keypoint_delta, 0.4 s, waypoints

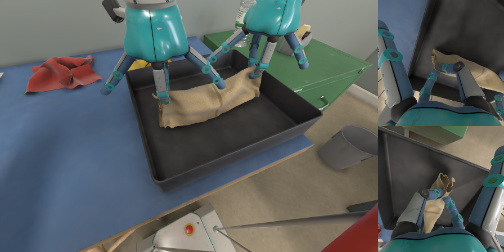R 134 166 282, 0 100 0, -6 0 -100, 1, tips 0 -3 120, 98 0 106, 0 11 123, -98 0 107. L -41 165 203, 0 100 1, -9 -1 100, 0, tips 0 4 120, 98 0 107, 0 -10 122, -97 0 107. Base. Head -26 52. Camera 251, 0 78 62, 100 0 0

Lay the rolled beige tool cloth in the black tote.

R501505500499499495500499504t500511492i500500500m500483489r499500499 L500504500t500489493i501500499m500515490r500500499 B500500500
